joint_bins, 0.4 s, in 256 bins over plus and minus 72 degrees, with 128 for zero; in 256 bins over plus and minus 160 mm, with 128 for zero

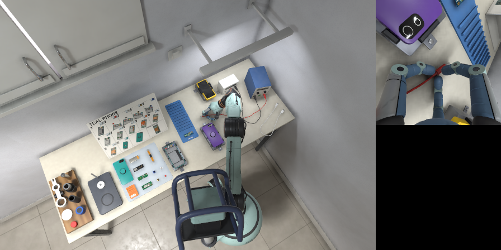R joints 42 44 77 46 73 -75, 477 -260 10, 24 58 -78, 94 6 33, 15, tips 0 -16 132, 13 8 132, -13 8 132. Torso joints 157. Base. Camera -10 294 1596, 29 -24 -92, -61 -79 1

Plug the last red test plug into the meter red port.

128 128 128 128 128 128 23 128 130 128 126 127 128 130 127 128 128 128 128 128
